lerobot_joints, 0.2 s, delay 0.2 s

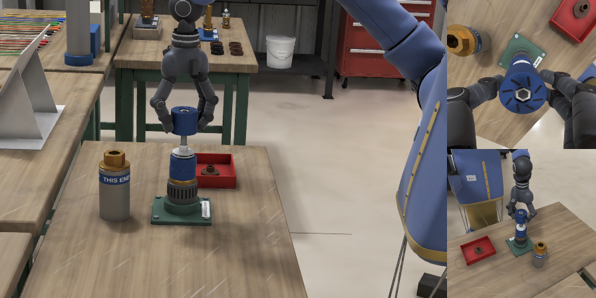R joints 133 6 -114 94 -69 42 -41, 711 120 228, 0 0 -100, -80 -60 0, 53, tips 0 -38 176, 15 37 178, -15 37 178. Torso joints 452. Camera 491 1727 750, 7 -94 -34, -99 -10 5
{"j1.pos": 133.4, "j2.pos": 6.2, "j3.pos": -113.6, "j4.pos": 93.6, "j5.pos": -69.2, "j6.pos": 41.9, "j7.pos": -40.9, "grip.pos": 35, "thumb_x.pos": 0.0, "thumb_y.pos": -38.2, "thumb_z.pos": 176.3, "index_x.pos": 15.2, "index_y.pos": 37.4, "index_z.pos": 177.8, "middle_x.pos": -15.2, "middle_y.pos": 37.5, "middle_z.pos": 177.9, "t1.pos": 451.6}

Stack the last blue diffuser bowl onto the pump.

{"j1.pos": 131.4, "j2.pos": 6.6, "j3.pos": -113.3, "j4.pos": 95.5, "j5.pos": -68.1, "j6.pos": 38.7, "j7.pos": -38.5, "grip.pos": 25, "thumb_x.pos": 0.0, "thumb_y.pos": -26.6, "thumb_z.pos": 173.9, "index_x.pos": 15.2, "index_y.pos": 27.8, "index_z.pos": 176.0, "middle_x.pos": -15.2, "middle_y.pos": 27.8, "middle_z.pos": 176.0, "t1.pos": 451.6}
